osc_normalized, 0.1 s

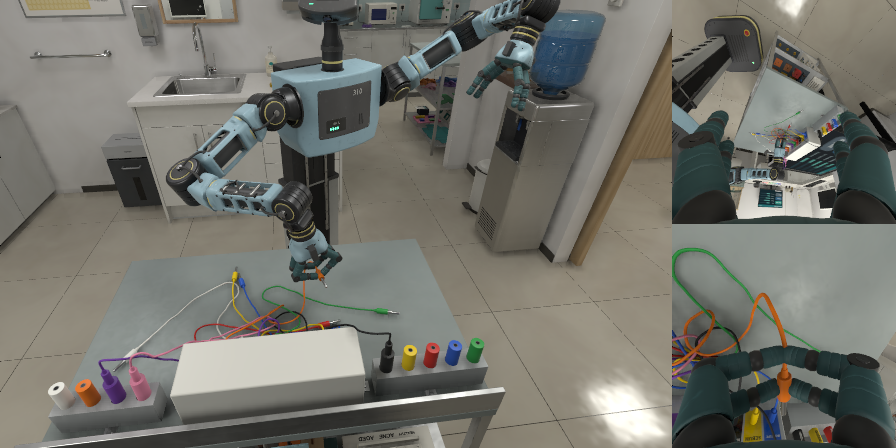R 419 -316 111, 8 21 -97, 22 95 22, 0, tips 19 -4 107, 19 5 107, -19 11 107, -19 -11 107. L 452 227 446, -1 -41 -91, 100 -3 0, 112, tips 19 66 131, 19 -66 131, -19 -66 131, -19 66 131. Base. Camera 991 -684 734, -66 49 -57, 60 80 -1

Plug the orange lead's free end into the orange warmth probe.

[0.016, -0.104, 0.032, 0.047, 0.001, -0.203, 1.00, 0.000, 0.000, 0.000, 0.000, 0.000, 0.000, 0.000, 0.000, 0.000, 0.000, 0.000, 0.000, 0.000, -0.002, 0.000, 0.000, 0.000, 0.000, -1.00, 0.000, 0.000, 0.000, 0.000, 0.000, 0.000, 0.000, 0.000, 0.000, 0.000, 0.000, 0.000, 0.000, 0.000, 0.000]
